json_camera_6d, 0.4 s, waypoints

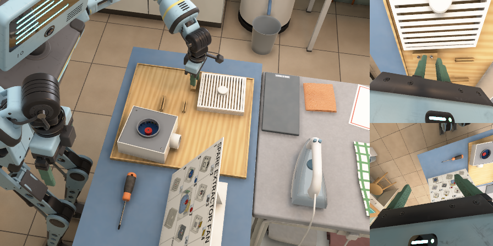R -277 78 1064, -4 61 80, 21 -77 60, 110. L 38 -168 1855, -5 60 80, -39 72 -57, 24. Base. Camera 1434, 4 -60 -80
{"right": {"position": [-0.277, 0.078, 1.064], "rotation": [-0.978, -0.186, 0.097, 0.206, -0.774, 0.599], "gripper": 0.110}, "left": {"position": [0.038, -0.168, 1.855], "rotation": [0.918, 0.340, -0.204, -0.393, 0.723, -0.568], "gripper": 0.024}, "base": [0.000, 0.000, 0.000]}

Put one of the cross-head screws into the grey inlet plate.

{"right": {"position": [-0.277, 0.078, 1.064], "rotation": [-0.978, -0.186, 0.097, 0.206, -0.774, 0.599], "gripper": 0.110}, "left": {"position": [0.034, -0.153, 1.874], "rotation": [0.917, 0.342, -0.208, -0.397, 0.722, -0.566], "gripper": 0.024}, "base": [0.000, 0.000, 0.000]}
